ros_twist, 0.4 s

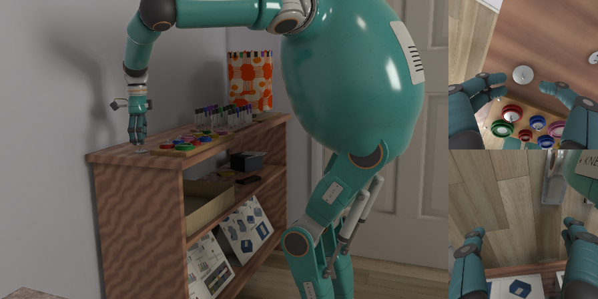R 108 -232 265, 0 1 -100, -3 100 1, 126, tips 0 -75 146, 12 74 147, -12 74 147. L 494 355 750, 0 0 -100, 53 -85 0, 47, tips 0 33 130, 12 -32 131, -12 -32 131. Base. Camera -443 1325 995, 53 -82 -20, -84 -54 -3

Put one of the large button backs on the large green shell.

right_twist: {linear: {x: 0.000, y: 0.000, z: 0.000}, angular: {x: 0.00, y: 0.00, z: 0.00}}
right_gripper: {position: 0.126}
right_thumb: {thumb_x: 0.000, thumb_y: 0.000, thumb_z: 0.000}
right_index: {index_x: 0.000, index_y: 0.000, index_z: 0.000}
right_middle: {middle_x: 0.000, middle_y: 0.000, middle_z: 0.000}
left_twist: {linear: {x: 0.001, y: 0.001, z: -0.015}, angular: {x: 0.00, y: 0.00, z: 0.00}}
left_gripper: {position: 0.043}
left_thumb: {thumb_x: 0.000, thumb_y: -0.003, thumb_z: 0.000}
left_index: {index_x: 0.000, index_y: 0.007, index_z: 0.000}
left_middle: {middle_x: 0.000, middle_y: 0.005, middle_z: -0.001}
cmd_vel: {linear: {x: 0.000, y: 0.000}, angular: {z: 0.000}}
